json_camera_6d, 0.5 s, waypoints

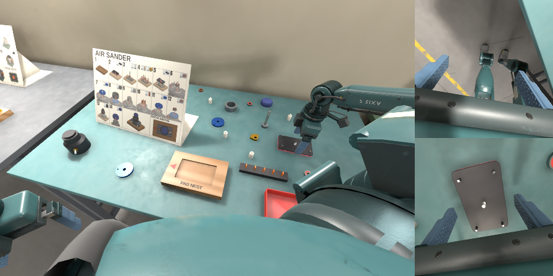R 344 10 646, 1 67 75, -29 71 -63, 95. L -318 195 323, 0 67 74, 87 -37 34, 110. Base. Head -30 48. Camera 524, 0 -67 -74
{"right": {"position": [0.344, 0.010, 0.646], "rotation": [0.956, 0.215, -0.202, -0.295, 0.715, -0.634], "gripper": 0.095}, "left": {"position": [-0.318, 0.195, 0.323], "rotation": [-0.501, -0.638, 0.584, 0.865, -0.372, 0.336], "gripper": 0.110}, "base": [0.000, 0.000, 0.000], "head": [-0.524, 0.838]}

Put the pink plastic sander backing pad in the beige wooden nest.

{"right": {"position": [0.343, 0.021, 0.661], "rotation": [0.958, 0.209, -0.195, -0.286, 0.718, -0.635], "gripper": 0.095}, "left": {"position": [-0.318, 0.195, 0.323], "rotation": [-0.501, -0.638, 0.585, 0.865, -0.372, 0.336], "gripper": 0.110}, "base": [0.000, 0.000, 0.000], "head": [-0.523, 0.838]}
